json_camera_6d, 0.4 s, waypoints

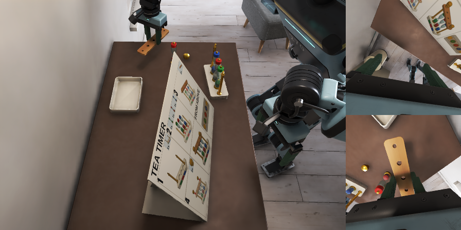R -79 -310 1090, 2 59 81, -84 -43 33, 39. L 256 70 693, 1 59 80, -33 -76 56, 110. Base. Camera 809, -1 -59 -80
{"right": {"position": [-0.079, -0.310, 1.090], "rotation": [-0.541, 0.685, -0.489, -0.841, -0.428, 0.332], "gripper": 0.039}, "left": {"position": [0.256, 0.070, 0.693], "rotation": [-0.943, 0.274, -0.189, -0.333, -0.756, 0.564], "gripper": 0.110}, "base": [0.000, 0.000, 0.000]}

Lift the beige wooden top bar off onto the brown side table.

{"right": {"position": [-0.112, -0.282, 1.158], "rotation": [-0.637, 0.630, -0.445, -0.771, -0.508, 0.385], "gripper": 0.033}, "left": {"position": [0.256, 0.070, 0.693], "rotation": [-0.943, 0.274, -0.188, -0.333, -0.756, 0.564], "gripper": 0.110}, "base": [0.000, 0.000, 0.000]}
